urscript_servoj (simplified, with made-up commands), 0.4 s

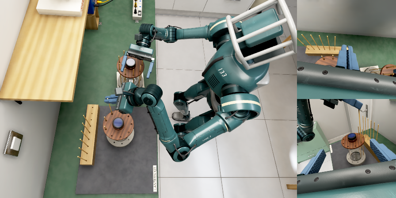R joints 60 13 -34 96 -98 65 -20, 512 72 1206, 20 94 -28, 98 -21 0, 110. L joints 74 34 -31 97 -135 95 26, 610 230 1245, 79 -11 -61, -14 -99 0, 3. Torso joints 426. Base. Camera 499 523 1972, -6 -39 -92, -100 -4 9
right: servoj([1.0434, 0.2347, -0.5939, 1.6745, -1.7108, 1.1308, -0.3528])
right: rq_move(0)
left: servoj([1.2910, 0.5918, -0.5461, 1.7003, -2.3487, 1.6597, 0.4569])
left: rq_move(249)
set_torso([0.426])
set_base([0.000, 0.000, 0.0000])

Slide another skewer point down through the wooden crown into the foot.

right: servoj([1.0441, 0.2347, -0.5938, 1.6749, -1.7110, 1.1309, -0.3519])
left: servoj([1.0375, 0.6561, -0.5454, 1.8307, -2.4328, 1.5043, 0.5001])
left: rq_move(255)
